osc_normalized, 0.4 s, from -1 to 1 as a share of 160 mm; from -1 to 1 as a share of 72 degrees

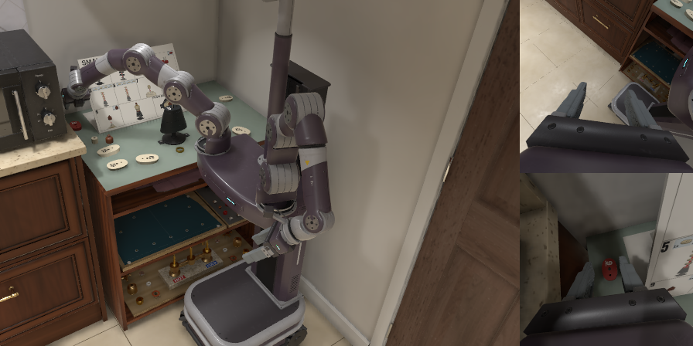R 374 -732 915, -3 -66 -75, -100 5 0, 47. L 253 331 939, 42 -58 -70, -82 -58 -1, 69. Base. Camera 871 1086 1884, -52 -63 -58, -80 59 7

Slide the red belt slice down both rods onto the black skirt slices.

[0.003, -0.051, -0.250, 0.006, 0.007, -0.009, -0.30, -0.002, -0.001, 0.001, 0.000, 0.000, 0.000, -0.48, 0.000, 0.000, 0.000]
